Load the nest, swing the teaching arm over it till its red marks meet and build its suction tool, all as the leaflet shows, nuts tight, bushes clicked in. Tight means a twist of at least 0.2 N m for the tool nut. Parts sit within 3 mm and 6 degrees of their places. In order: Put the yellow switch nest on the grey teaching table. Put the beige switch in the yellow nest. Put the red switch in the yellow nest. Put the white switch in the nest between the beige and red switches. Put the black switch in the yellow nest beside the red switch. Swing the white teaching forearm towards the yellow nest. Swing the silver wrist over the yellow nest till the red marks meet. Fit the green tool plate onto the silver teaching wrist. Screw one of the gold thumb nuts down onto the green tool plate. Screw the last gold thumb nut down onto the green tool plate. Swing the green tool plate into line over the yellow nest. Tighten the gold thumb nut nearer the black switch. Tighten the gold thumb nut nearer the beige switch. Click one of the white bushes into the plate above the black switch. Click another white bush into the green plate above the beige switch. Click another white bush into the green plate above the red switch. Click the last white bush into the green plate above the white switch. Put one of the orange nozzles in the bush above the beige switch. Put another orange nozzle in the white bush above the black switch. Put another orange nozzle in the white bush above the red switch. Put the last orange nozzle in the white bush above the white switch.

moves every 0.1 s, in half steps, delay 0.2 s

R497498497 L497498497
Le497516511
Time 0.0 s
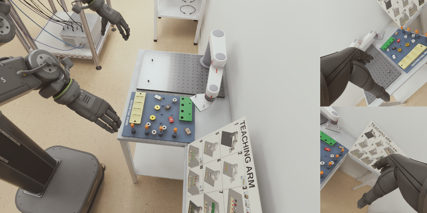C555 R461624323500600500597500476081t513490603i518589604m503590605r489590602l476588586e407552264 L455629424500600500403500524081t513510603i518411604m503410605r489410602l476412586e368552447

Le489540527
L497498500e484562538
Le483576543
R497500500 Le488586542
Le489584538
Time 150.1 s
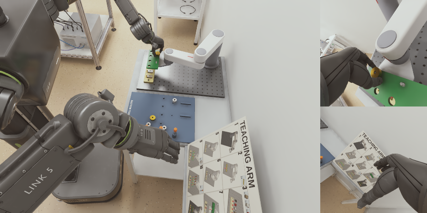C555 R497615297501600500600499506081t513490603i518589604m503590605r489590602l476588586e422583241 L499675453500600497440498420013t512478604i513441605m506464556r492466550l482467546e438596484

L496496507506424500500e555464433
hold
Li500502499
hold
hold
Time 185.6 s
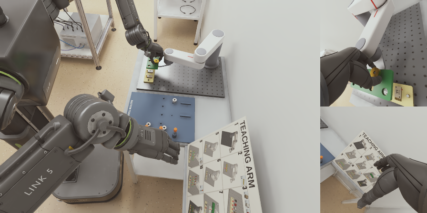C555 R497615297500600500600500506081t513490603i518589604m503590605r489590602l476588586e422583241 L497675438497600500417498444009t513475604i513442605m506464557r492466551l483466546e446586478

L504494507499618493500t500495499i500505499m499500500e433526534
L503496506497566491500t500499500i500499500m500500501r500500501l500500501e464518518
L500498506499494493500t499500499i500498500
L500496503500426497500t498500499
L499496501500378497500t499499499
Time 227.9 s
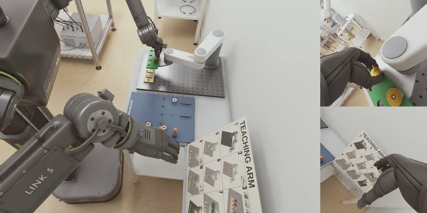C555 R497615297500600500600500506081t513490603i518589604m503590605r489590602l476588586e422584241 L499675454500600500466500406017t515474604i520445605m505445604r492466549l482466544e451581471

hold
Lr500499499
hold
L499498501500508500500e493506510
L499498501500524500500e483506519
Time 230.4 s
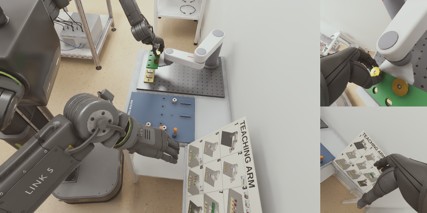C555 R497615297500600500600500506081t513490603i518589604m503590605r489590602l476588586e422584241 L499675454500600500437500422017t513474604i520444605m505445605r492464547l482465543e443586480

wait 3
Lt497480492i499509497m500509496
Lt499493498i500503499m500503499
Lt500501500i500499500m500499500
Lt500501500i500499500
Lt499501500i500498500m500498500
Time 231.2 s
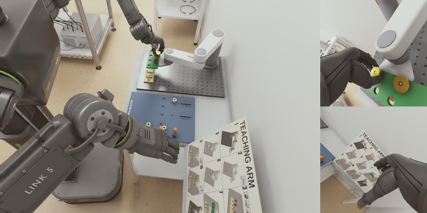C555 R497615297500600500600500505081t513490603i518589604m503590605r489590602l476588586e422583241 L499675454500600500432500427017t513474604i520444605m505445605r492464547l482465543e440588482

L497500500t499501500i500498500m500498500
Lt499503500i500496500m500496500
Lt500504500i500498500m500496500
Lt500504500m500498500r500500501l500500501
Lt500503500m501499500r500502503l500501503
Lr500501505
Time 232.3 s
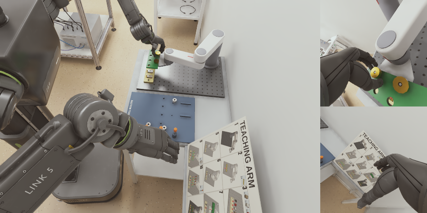C555 R497615297500600500600500505081t513490603i518589604m503590605r489590602l476588586e422583241 L499675454500600500433500426030t513482604i520439605m505439605r492466551l482466547e440588482

Lr500500503l501501502
hold
hold
R499500499500500503500 L497484500t500503500i500498500m500497500e493502507
L497470500500498500500e487500510
R499498499 L497470497500490500500m500498500e496496504
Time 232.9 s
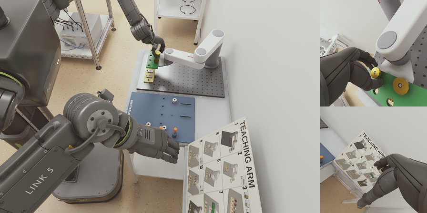C555 R497615297500600500600500506081t513490603i518589604m503590605r489590602l476588586e422584241 L499675454500600500434500425030t513482604i520439605m505439605r492466556l482467550e440589482

L497476494500480500500e510496493
L498482486500466500500e529494478
L498484480500452500500e543484464
L498482474500440500500e561462442
L496480470500428500500e573438420
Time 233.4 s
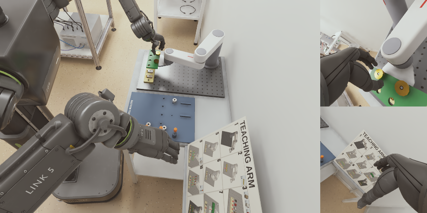C555 R497615297499600500600501506081t513490603i518589604m503590605r489590602l476588586e422583241 L499670453500600500442500419035t513485604i520437605m505436605r492466556l482467550e440588482

L495482469500422500500e574434407
L495486469501418501500e569444404
L495496469501418501500e562464408
L495506469501418501500e556482414
L496516470500418500500e550498422
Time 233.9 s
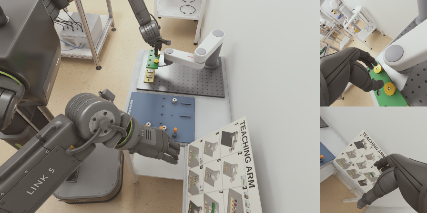C555 R497615297499600500600501505081t513490603i518589604m503590605r489590602l476588586e422583241 L499668447500600499485499401036t513485604i520437605m505436605r492466556l482467550e453579468

L495520472500422500500e543508432
L496522473500430500500e535516444
L495522477500442500500e528520457
L496524484500460500500e521522469
L497526491500476500500
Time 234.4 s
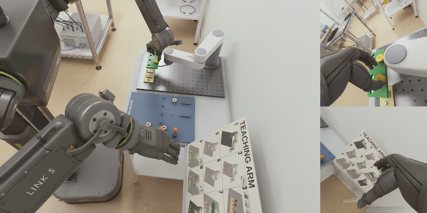C555 R497615297499600500600501505081t513490603i518589604m503590605r489590602l476588586e422583241 L498671441500600500540500408036t513485604i520437605m505436605r492466556l482467550e463577453

L497520497
hold
hold
hold
hold
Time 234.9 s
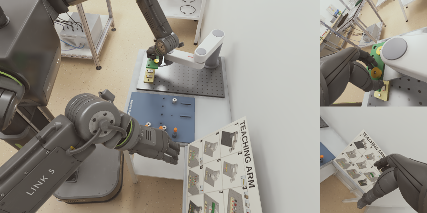C555 R497615297499600500600501505081t513490603i518589604m503590605r489590602l476588586e422583241 L498675439500600500556500417036t513485604i520437605m505436605r492466556l482467550e466581449

Lt500498500m500501500
L497498503t501490499i499504500m500505499r500500498l500500498
L496498504t500496500i500504500m500505500r499500500l500500499
Lt500492500i500509500m500509500l500500501
Lt500499500i500503500m500501500r500500501l500500501
Lt501488497i499505499m500505498r500500499l500500499
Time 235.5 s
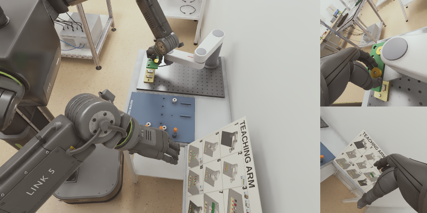C555 R497615297499600500600501506081t513490603i518589604m503590605r489590602l476588586e422583241 L498675439500600500556500417026t513479604i520440605m505441605r491466555l482467549e465581449

Lt502478492i499508497m499508496r500500497
L499500501499502499500t502474490i499511497m499511496l501500498
L496500501500516497500t502474490i499512497m499512496r500500498l501499498
R497498503 L496498501501532499500i498512496r500500498
L496498501500544500500t501477491i498511496m500510496r500500498l500500498
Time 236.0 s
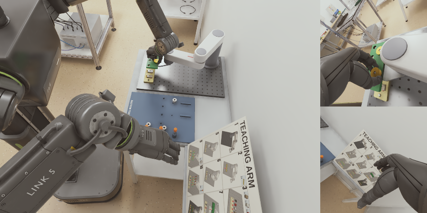C555 R497615297499600500600501505081t513490603i518589604m503590605r489590602l476588586e422583241 L498675439500600500556500417018t514475603i520445604m505444604r491466553l482467548e465581449

L497500500500548500500t500474489i498512496m500511496r500500498l500500498e496494507
L496500501500552500500r500500498
L496500501500550500500t498475489r500500498l500500498e491496517
L496500501500536500500r500499498
L499500501500520500500
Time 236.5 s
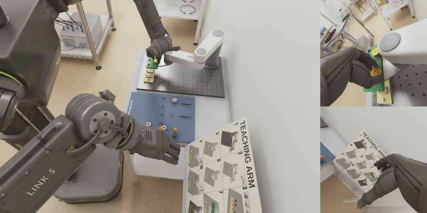C555 R497615297499600500600501506081t513490603i518589604m503590605r489590602l476588586e422583241 L498675439500600500532500405017t516475604i520445604m504446604r492466550l482466546e464578450

Lt497475490m501509496r500499498l500499499
hold
Lt496475490r500499499l500499499
hold
hold
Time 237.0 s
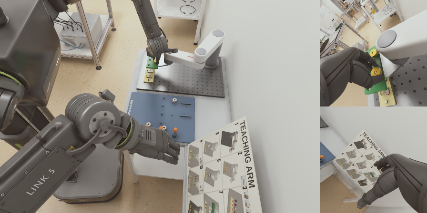C555 R497615297499600500600501506081t513490603i518589604m503590605r489590602l476588586e422583241 L497675439500600500517500401016t516474604i520445605m504446604r492465548l482466544e463578452

L499500501500518500500t495475489r500499499
L499500501500532500500e494498511
L497500503500530500500
hold
Lt495476490
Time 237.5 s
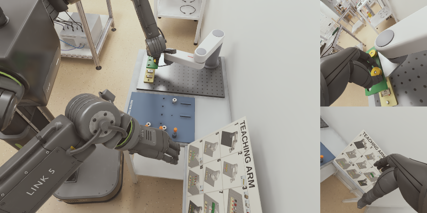C555 R497615297499600500600501506081t513490603i518589604m503590605r489590602l476588586e422583241 L498675439500600500507500400016t515474604i520444605m504446604r492464547l481465543e463578452

L499500501
hold
hold
L499500501499518499500
L499500501499532499500e490500518
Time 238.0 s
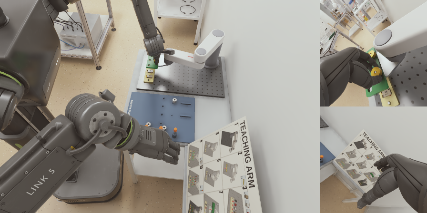C555 R497615297499600500600501506081t513490603i518589604m503590605r489590602l476588586e422583241 L497675439500600500502500400017t513474604i520444605m504446604r492464547l481465543e463578453

L499498501500530500500
L499500501500520500500
hold
hold
hold
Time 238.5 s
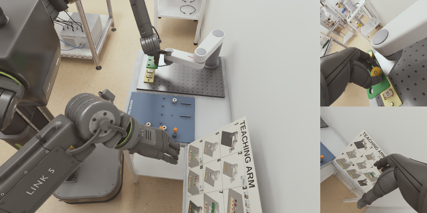C555 R497615297499600500600501506081t513490603i518589604m503590605r489590602l476588586e422583241 L497675439500600500488500401017t513474604i520444605m504446604r492464547l481465543e461577456

hold
L499500501500514500500
L499500501500524500500e493502515
L499500501500524500500
hold
hold
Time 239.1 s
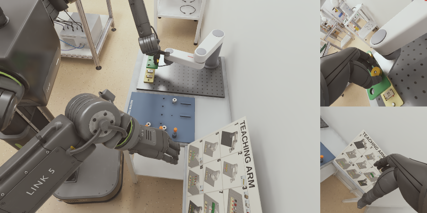C555 R497615297499600500600501506081t513490603i518589604m503590605r489590602l476588586e422583241 L497675439500600500480500402017t513474604i520444605m504446604r492464547l481465543e461577457

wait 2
Lt496481493i499510497m501507497
Lt498493498i500504499m501503499
Lt500501500i500499500m500499500
Lt500501500i500499500
Lt499502500i500498500m500498500
Lt499502500i500498500m500498500
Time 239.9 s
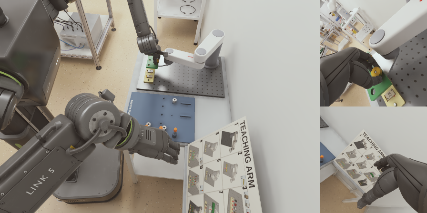C555 R497615297499600500600501506081t513490603i518589604m503590605r489590602l476588586e422583241 L497675439500600500476500403019t514476604i520443605m504446604r492464547l481465543e460577458

Lt499504500i500496500m500496500
Li500498500m500496500
Lt500502500i499500500
Lt500502500m501499500r500500501l500501503
Lt500502500i500500501r500502505
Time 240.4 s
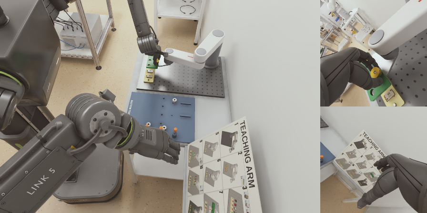C555 R497615297499600500600501505081t513490603i518589604m503590605r489590602l476588586e422583241 L498675439500600500476500403026t513479604i520440605m504441604r492464547l481465543e460577458

L499498501500496500500i501499500r500501504l501502503
L499498501500494500500m501500501r500502506l501501504
L499498501500494500500
Lr500501504
Ll500500501
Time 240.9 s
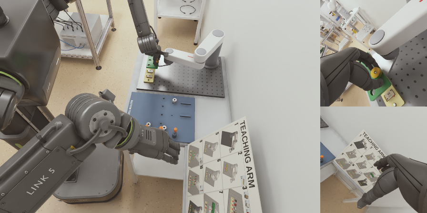C555 R497615297499600500600501505081t513490603i518589604m503590605r489590602l476588586e422583241 L497675439500600500477500403030t513482604i520440605m505440605r492465551l482467547e460578458

L499500501m500499500l500500501
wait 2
R497498500500500497500 L499484501
L499468501
L497454497499502499500
L497450489499506499500t500498500i500502500m500502500
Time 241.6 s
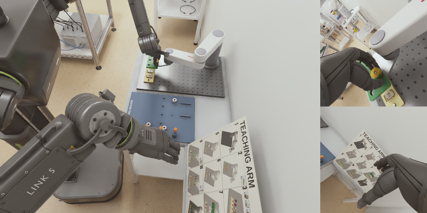C555 R497615297499600500600501506081t513490603i518589604m503590605r489590602l476588586e422583241 L498675439500600500479500402031t513482604i520439605m505438605r492466555l482467550e460577458

L502468459500524500500t500494499i499503500m500504499
L509492425500544500500t500499500i500501500m500502500
R499500501 L514518390500564500500t500493499i499503500m500504499r500500499e537506437
L516536366500576500500t500502500i500499500m500499500r499500500e546518420
L515546353500584500500t500502500m500499500r500500501e549528409
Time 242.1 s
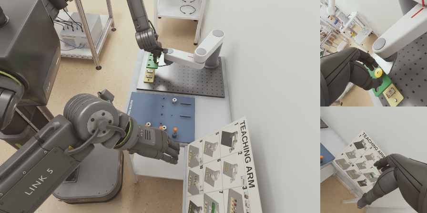C555 R497615297500600500600500506081t513490603i518589604m503590605r489590602l476588586e422584241 L498668434501600500468500405025t513479604i520441605m505441605r492466555l482467550e459573457

L515550348500588500500t500504501i500499500r500500501e544546422
L515552345499588499500e540562432
L515552345497590500500e532576450
L516552346497590500500e526590461
L516552346497590500500e519606476
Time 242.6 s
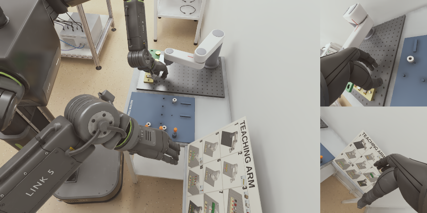C555 R497616297500600500600500505081t513490603i518589604m503590605r489590602l476588586e422584241 L502676405500600501423500437027t513481604i520441605m505441605r492466556l482467550e468579441

Re501496501 L516550349497588497500e513620479
L516548355497584497500e505624479
L514542373497574497500e499612476
L512536394497564497500e495594477
L509528422497548497500e493572481
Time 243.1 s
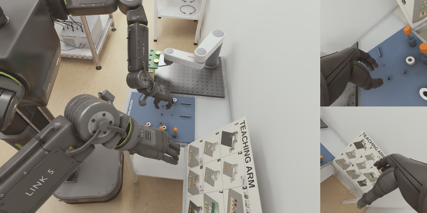C555 R497615297500600500600500506081t513490603i518589604m503590605r489590602l476588586e422584241 L506686377499600501401499487027t513481604i520441605m505441605r492466556l482467550e472599434

L505518448497534497500e493552487
L504510472
hold
hold
hold
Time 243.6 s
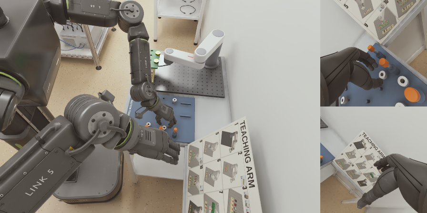C555 R497615297500600500600500505081t513490603i518589604m503590605r489590602l476588586e422583241 L508692358500600500403500525027t513481604i520441605m505441605r492466556l482467550e471613431

hold
L496510501500504500500
L494520500500506500500
L494528500
L496528501t500497500i500502500m500502500
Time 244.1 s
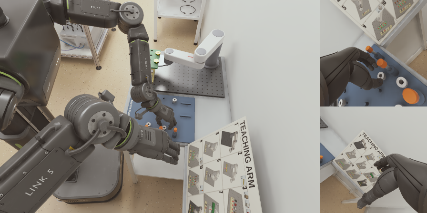C555 R497615297500600500600500506081t513490603i518589604m503590605r489590602l476588586e422583241 L508693358500600500404500527027t513481604i520441605m505441605r492466556l482467550e471614431

L497520503500500500500t500491500i500507500m500508500
L499510501500498500500t500497500i500503500m500502500
L499504501500496500500t500494498i500502499m500502499r500500499l500500499
Lt500497500i500503500m500503500l501500500
hold
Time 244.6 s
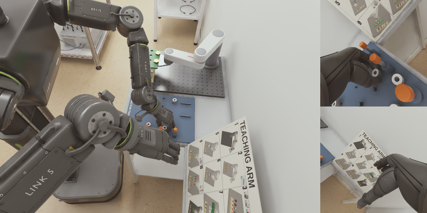C555 R497615297500600500600500505081t513490603i518589604m503590605r489590602l476588586e422583241 L508698358500600500404500529017t513475605i520446605m505446605r492466556l482467550e470617430

Lt500503501l500500501
Lt500498499i500499500m500500499
Lt501493498i500501499m500501499r500500499l500500499
L496492501t501487496i499503498m500502498r500500497l501500498
L496482501t501489497m500504499
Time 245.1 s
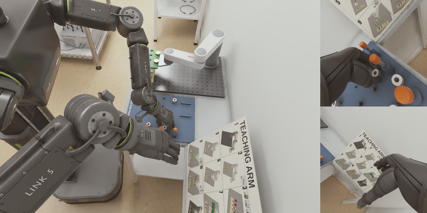C555 R497615297500600500600500506081t513490603i518589604m503590605r489590602l476588586e422583241 L508698357500600500404500527015t513475605i520448605m505448605r492466555l482467550e470618429

L496472510i499505498m500505498l501500498
L494466525499496499500i499506499r500500498l501500498
L492460549500492500500r500500498e499468545
L488450572500486500500r500500498l500500498e496456562
L484438596500482500500t500491497r500500498l500500498
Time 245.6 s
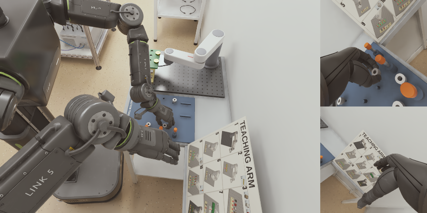C555 R497616297500600500600500506081t513490603i518589604m503590605r489590602l476588586e422583241 L507695359500600500404500527012t513472604i519447605m506447605r492467552l483467547e471616432

L480426616500478500500
L478416631500474500500r500499498l500499498e463438615
L477412638500472500500e452434618
L474410641501472501500e441434617
L474410641501472501500e428436613
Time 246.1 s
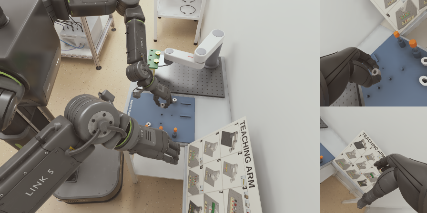C555 R497616297500600500600500506081t513490603i518589604m503590605r489590602l476588586e422583241 L505682377501600499401501515012t513472604i519447605m506447604r492467549l482467545e467606449

L474418644501472501500r499499499l500499499e415448611
L474434649501472501500e401462611
L472456656500470503500e391474603
L472482662500470503500
L472500665501468501500t499491497r500499499
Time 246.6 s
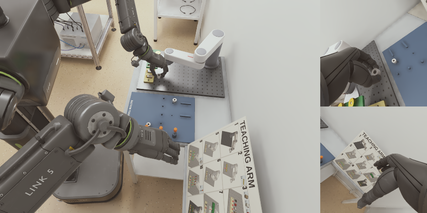C555 R497615297500600500600500506081t513490603i518589604m503590605r489590602l476588586e422583241 L500664409501600500400501493012t513472604i519447605m506447604r491465548l482465543e452595472

L472510665501468501500
L472514665501468501500
L471516661501468501500
L472522645500472500500
L477532621501476499500e427514522
